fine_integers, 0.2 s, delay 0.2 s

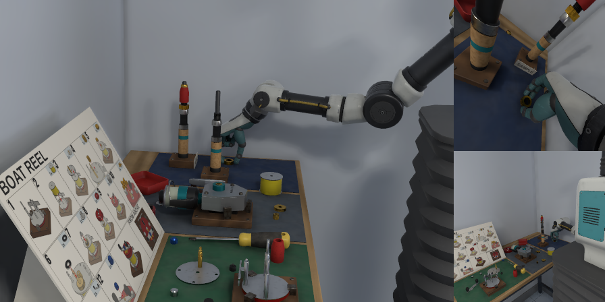R 608 -367 817, 0 0 -100, 100 -6 0, 25, tips 15 25 124, 24 64 126, 6 65 126, -10 40 66, -21 40 59. Base. Camera 368 1145 1334, 15 -94 -31, -98 -17 4
60771,-36660,81693,22889,21495,-27,2481,1510,2462,12447,2373,6405,12570,633,6480,12563,-974,4012,6617,-2111,3954,5946,0,0,0

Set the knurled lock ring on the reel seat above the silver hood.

60767,-36634,82509,22891,21497,-31,675,1594,3808,12141,2293,5848,12385,644,5845,12341,-974,4012,6317,-2111,3954,5646,-7,-3,0
